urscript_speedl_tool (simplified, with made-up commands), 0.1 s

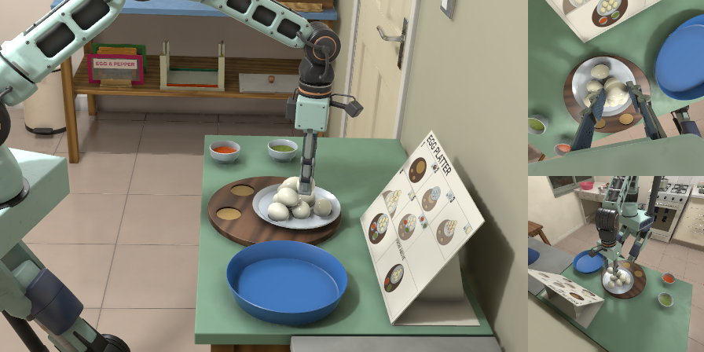R 119 699 1292, -1 100 -3, -14 -3 -99, 48. Camera 819, 2 48 88, 100 -5 0

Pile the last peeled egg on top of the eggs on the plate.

speedl(in_tool([0.024, -0.114, 0.032, -0.03, -0.02, 0.23]), a=5)
rq_move(168)
